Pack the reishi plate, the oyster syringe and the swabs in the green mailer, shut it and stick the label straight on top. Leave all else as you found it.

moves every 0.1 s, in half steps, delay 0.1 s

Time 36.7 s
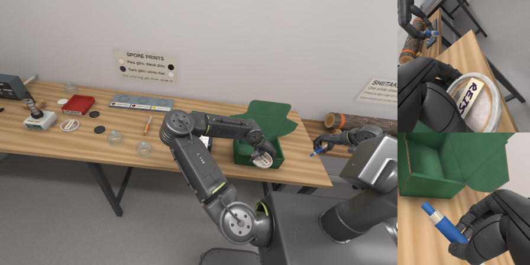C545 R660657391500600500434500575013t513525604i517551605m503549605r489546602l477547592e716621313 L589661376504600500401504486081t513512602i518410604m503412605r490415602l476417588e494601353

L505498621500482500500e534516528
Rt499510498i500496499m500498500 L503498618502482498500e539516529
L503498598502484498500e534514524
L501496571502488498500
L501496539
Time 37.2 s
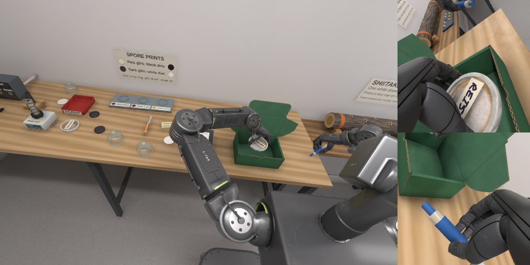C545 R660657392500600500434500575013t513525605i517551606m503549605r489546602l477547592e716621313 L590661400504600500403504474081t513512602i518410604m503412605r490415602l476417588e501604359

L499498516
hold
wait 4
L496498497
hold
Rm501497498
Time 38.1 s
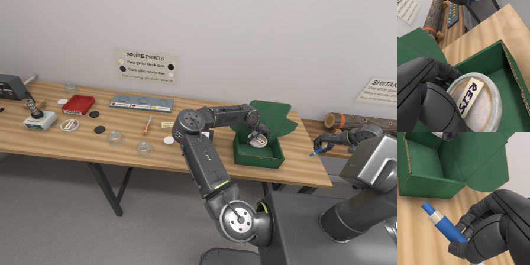C545 R660657392500600500434500575013t513525605i517551606m503550605r489546602l477547592e716621313 L590660404505600501404505473081t513512602i518410604m503412605r490415602l476417588e503605360

hold
hold
L514512502
L530528505
L539556509
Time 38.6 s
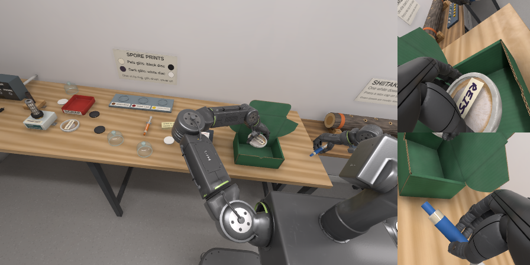C545 R660657392500600500434500575013t513525605i517551606m504549605r489546602l477547592e716621313 L591661404505600501404505473081t513512602i518410604m503412605r490415602l476417588e503606360

L537578509502502500500
L524596504e536544525
L512600500e527546519
L502590498e520542514
L499576496
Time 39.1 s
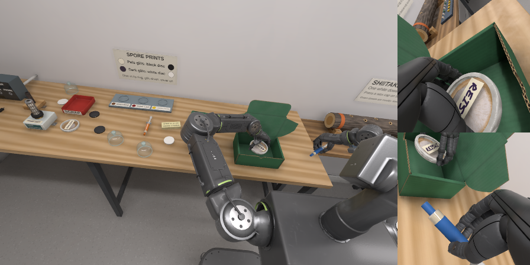C545 R660657392500600500434500575013t513525605i517551606m504549605r489546602l477547592e716621313 L597678406504600501404504474081t513512602i518410604m503412605r490415602l476417588e511613366

L496556497
L496540497
L498524498
L498510498
hold
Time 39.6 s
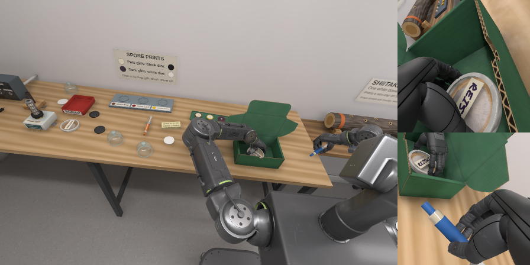C545 R660657392500600500434500575013t513525605i517551606m504549605r489546602l477547592e716621313 L597690406504600501404504474081t513512602i518410604m503412605r490415602l476417588e513619367

hold
hold
Lt499497501i500503502m500503501r500501500
Lt499500500i500501500m500500501r500500501
Lt500501500i500500499m500499500r500499500l500499500
Lt500501499i500498499m500498499r500498500l500498499
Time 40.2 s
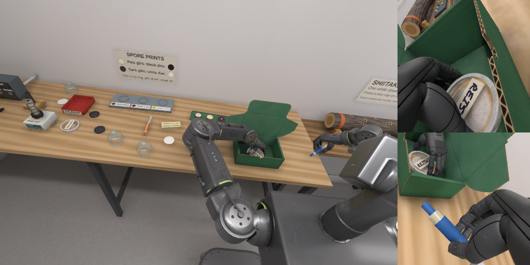C545 R660657392500600500434500575013t513525605i517551606m504549605r489546602l477547592e716621313 L597691406504600502404504474081t513513602i518410604m503411606r490414602l476417588e513620367

Lt500501499i500495497m500497498r500497500l500498499
Lt500502498i500493496m500497498r500497500l500497499
Lt502508496i500487492m500490494r500489495l500490493
Rt499510497m500498499r500498499 Lt500507496i500488493r500488493l500490493
Lt497504498i500492495r500490494
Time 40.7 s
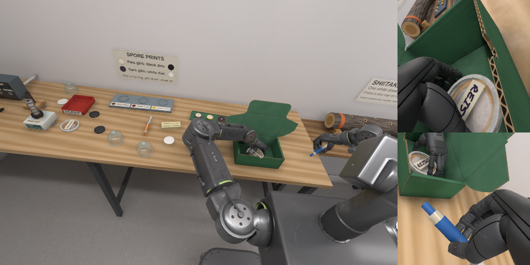C545 R660657392500600500434500575013t513525605i517551606m504549605r489546602l477547592e716621313 L597691406504600502404505474081t513518599i518405602m503406603r490409602l477413586e513620367

Lt499500499m500497498l500495496
Li500497497l500496497
Ll500496497
hold
hold
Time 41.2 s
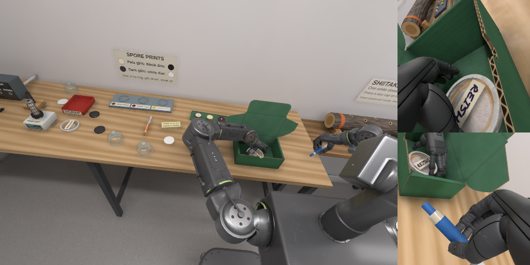C545 R660657392500600500434500575013t513525605i517551606m504550605r489546602l477547592e716621313 L597691406504600502404504474081t513521597i517400599m503399598r490399596l477403579e513620367

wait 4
L498480498
L498458498
L498430498
L498410498e491458492
L498396498e492452490
L498394498e494448489
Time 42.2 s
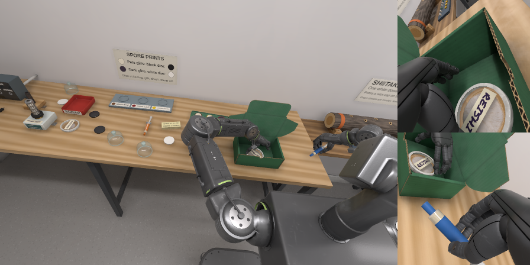C545 R660657392500600500434500575013t513525605i517551606m504550605r489546602l477547592e716621313 L597683406504600502404505474081t513521597i517399599m503399598r490399596l477403579e511615366

L498410498
L498434498
L498462498
hold
hold
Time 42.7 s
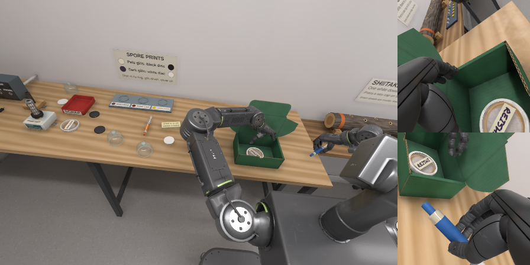C545 R660657392500600500434500575013t513525605i517551606m504550605r489546602l477547592e716621313 L597663406504600502404505474081t513521597i517399599m503399598r490399596l477403579e510606364

Ri501495498
hold
L495498495500498500500t500499502i500507504m500503502r500503502l500503502
L478498488500494500500t500492505i500516507m500508505r500509505l500508506
L455496478500486500500t500489507m500512507r500512506l500510507
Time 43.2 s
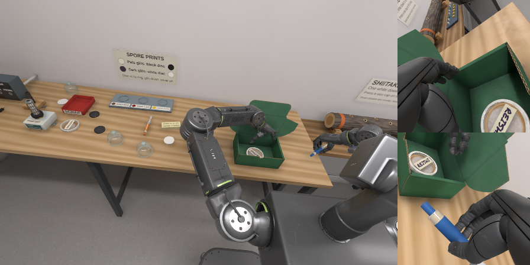C545 R660657392500600500434500575013t513525605i518551605m504550605r489547602l477547592e716621313 L597663406504600502404504473081t513521597i517401600m503399599r490399596l477404580e510606364

L422494462498476500500t500490505m500512505r500512504l499508505
L393490450498466500500t500492503i500503500m500511502r500510502l499505503e410462435
L368490446498458502500t500495502m500504501r500504501e394464414
L352490453498452502500t500496501m500504500r500503500e390478401
L343494478498448502500m500502500r500501500e390516401
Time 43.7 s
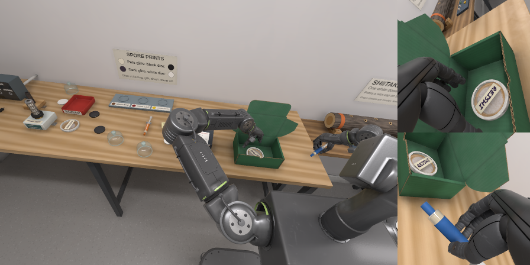C545 R660657392500600500434500575013t513525605i518551605m504550605r489547602l477547592e716621313 L580662399504600502411504455079t512508604i517419607m503415605r490415602l477417589e494600353

L340500508498446502500i500495499m500499500e403540407
L343506539498448502500t500494501i500496499m500499500e426550426
L347510562498448502500t500499500i501495499m500501500e449550446
L350512577498450502500t500499500m500501500
L351512581497450504500t500496501i500501500m500502500
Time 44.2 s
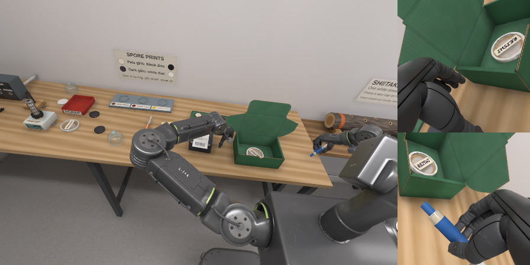C545 R660657392500600500434500575013t513525605i518551605m504550605r489547602l477547592e716621313 L547662401503600502434504425074t513503605i517417606m503416605r490416602l476417589e475607334

L353512583497450504500t500501500i500502500m500501500
L353510581499450504500t500497500i500499500
L353512581500448502500t500503499i500499499e504502509
L353512583500448502500t500499500i500501500m500501500
L353510583499448504500t500503500i500501500m500499500
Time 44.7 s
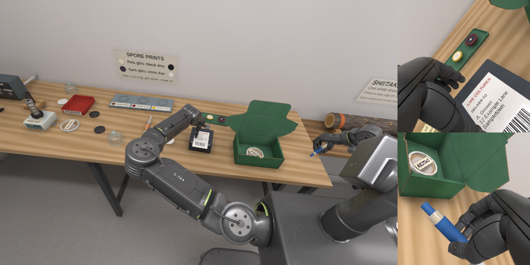C545 R660657392500600500434500575013t513525605i518551605m504550605r489547602l477547592e716621313 L518664418502600501463501407073t513502605i518416606m503417605r490416602l476417589e472612331

L353510583499450504500m500499500
Rt500510498i499496499m499498500 L353512583499450504500
L360516580501452504500e547512567
L392538572501460504500e554526573
L428558560502470502500e558536571
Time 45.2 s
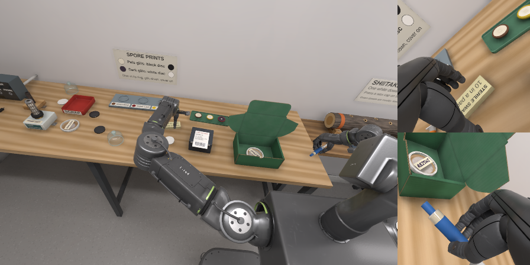C545 R660657392500600500434500575013t513525605i518551605m503550605r489547602l477547592e716621313 L484668438501600499503499400075t513505605i518417606m503417605r490416602l476417589e478613340

L470566543502482502500
L493560527
L504536513
L504516503
hold
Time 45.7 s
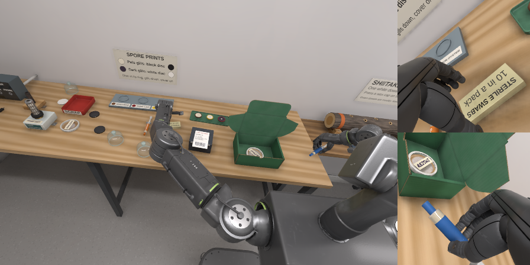C545 R660657392500600500434500575013t514525605i517552605m503550606r489547602l477547592e716621313 L475680447501600499517499401075t513505605i518417606m503417605r490416602l476417589e486620351

hold
hold
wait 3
L503498496
hold
Rt498509497i500494498m501497499
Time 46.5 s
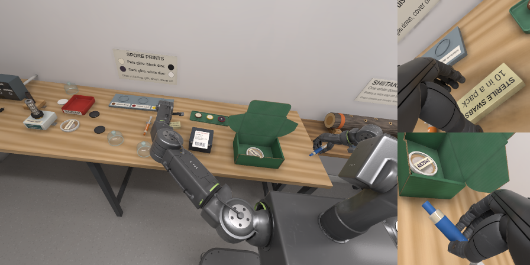C545 R660657392500600500434500575013t514525605i517552605m503550606r489547602l477547592e716621313 L476680447500600500517500401075t513505605i518417606m503417605r490416602l476417589e486620351

hold
hold
L508508510t500497500i500504500m500505500r500505500l500504502
L516518523500502500500
L521532530i500503500m500505500r500505500l501504502
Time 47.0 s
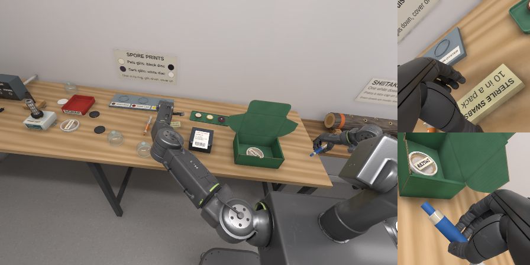C545 R660657392500600500434500575013t513525605i518551605m504549605r489547602l477547592e716621313 L476681447500600500517500401073t513504605i518418606m503418605r490417602l476418589e487620352

L521540528t500498500i500503500m500505500r500505500l501504502
L513544517502502500500t500498500i500503500m500505500r500505500l500504501
L507540505t500498500i500503500m500505500r500505500l500505501
L502526498t500498500i500503500m500505500r500505500l500504500
Li500503500m500505500r500505500l500502499
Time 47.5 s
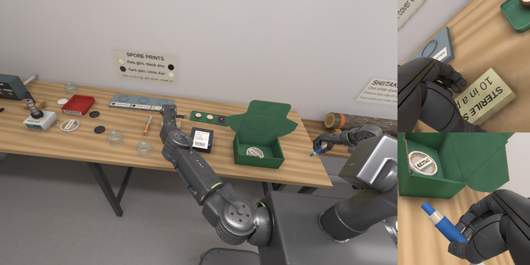C545 R660657392500600500434500575013t513525605i518551605m504549605r489547602l477547592e716621313 L479690453500600500515500401062t513499605i518424606m503427605r490427602l477429593e495628358

Lt500498500i500503500m500505500r500505500
Li500503500m500505500r500505500
Li500503500m500505500r500505500l499502499
Lt500499500i500503500m500505500r500505500l499505500
Lt500498500i500504500m500505500r500505500l500506500
